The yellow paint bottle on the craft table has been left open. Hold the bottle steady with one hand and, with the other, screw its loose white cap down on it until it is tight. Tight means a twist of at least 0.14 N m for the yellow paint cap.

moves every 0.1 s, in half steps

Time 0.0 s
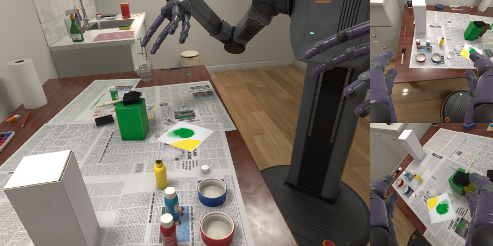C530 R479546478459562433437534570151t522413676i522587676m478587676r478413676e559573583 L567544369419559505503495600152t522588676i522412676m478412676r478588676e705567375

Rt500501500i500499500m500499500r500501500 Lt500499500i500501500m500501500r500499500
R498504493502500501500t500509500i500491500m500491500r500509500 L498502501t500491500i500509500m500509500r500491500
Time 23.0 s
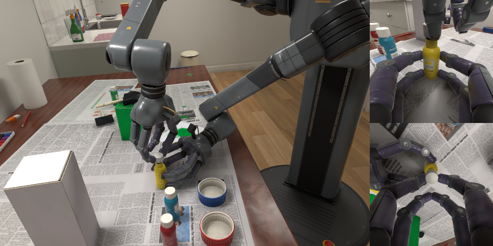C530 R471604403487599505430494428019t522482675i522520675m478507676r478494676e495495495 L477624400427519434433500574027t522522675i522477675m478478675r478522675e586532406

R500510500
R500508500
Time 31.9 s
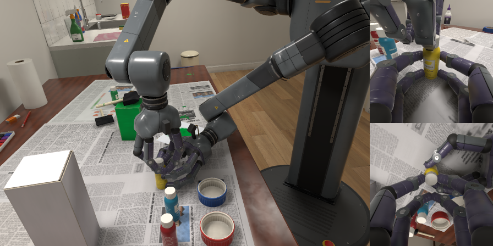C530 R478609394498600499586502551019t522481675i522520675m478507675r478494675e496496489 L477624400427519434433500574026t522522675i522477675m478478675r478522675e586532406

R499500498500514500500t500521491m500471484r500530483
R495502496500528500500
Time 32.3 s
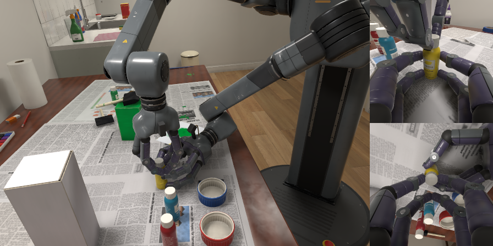C530 R477609394498600499594502533019t522481675i522520675m478507675r478494675e497496487 L477624400427519434433500574026t522522675i522477675m478478675r478522675e586532406

R492502500498556499500e498506501
R489502501498556499500
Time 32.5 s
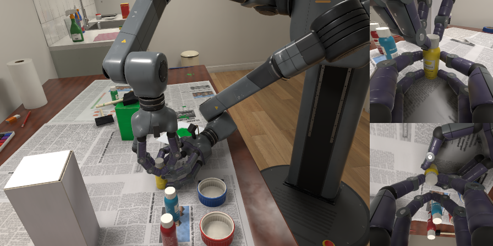C530 R476609393498600499599502513019t522481675i522520675m478507675r478494675e497496487 L477624400427519434433500574026t522522675i522477675m478478675r478522675e586532406

R491502502498550499500
R493502502498542499500
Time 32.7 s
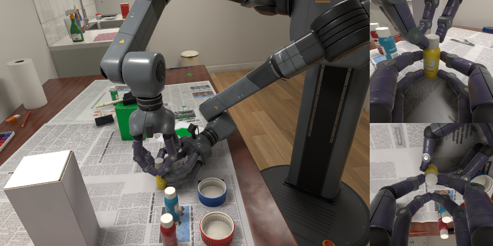C530 R475609394498600499600502493019t522481675i522520675m478507675r478494675e497496487 L477624400427519434433500574026t522522675i522477675m478478675r478522675e586532406

R493502502498538499500e498504501
R493502502500536500500
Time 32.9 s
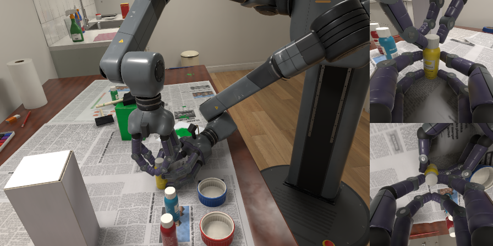C530 R474609394498600498598501479019t522481675i522520675m478507675r478494675e497496487 L477624400427519434433500574026t522522675i522477675m478478675r478522675e586532406

R493504502500536500500
R495502503500536500500e498504501
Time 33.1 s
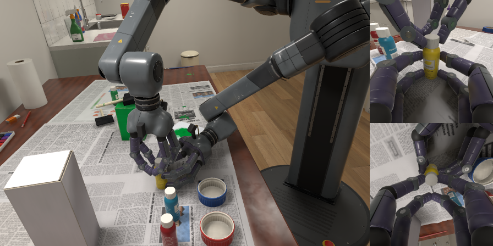C530 R473609394498600499594501466019t522481675i522520675m478507675r478494675e497496487 L477624400427519434433500574027t522522675i522477675m478478675r478522675e586532406

R495502503498536499500
R493504502498536499500
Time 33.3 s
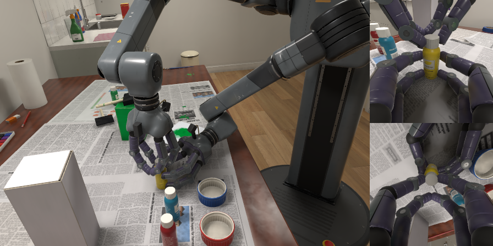C530 R473609394498600499588501453019t522481675i522520675m478507675r478494675e497496487 L477624400427519435433500575027t522522675i522477675m478478675r478522675e586532406

R493504502500536500500
R495504503500536500500e499504502
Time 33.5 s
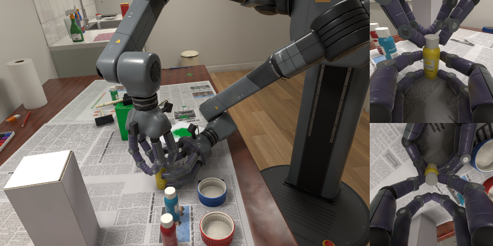C530 R472609395498600499581501442019t522481675i522520675m478507675r478494675e497496487 L477624400427519435433500575027t522522675i522477675m478478675r478521675e586532406

R495504503500536500500
R493504504500536500500
